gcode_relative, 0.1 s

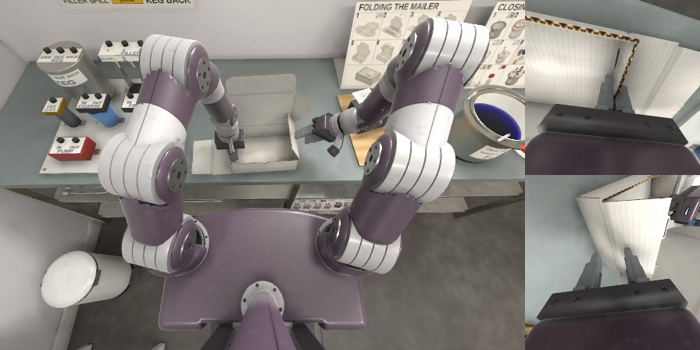R 431 -142 95, 20 63 -75, -4 77 64, 42. L 411 107 16, 0 0 -100, -6 100 0, 6. Base. Head 0 66. Camera 2 -1 741, 40 0 -91, 0 -100 0

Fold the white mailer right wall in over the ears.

T1 G91 G1 X0.3 Y6.0 Z-4.7 A-3.9 B0.6 C0.7 S41.6
T2 G91 G1 X0.0 Y0.0 Z0.0 A0.0 B0.0 C0.0 S0.0
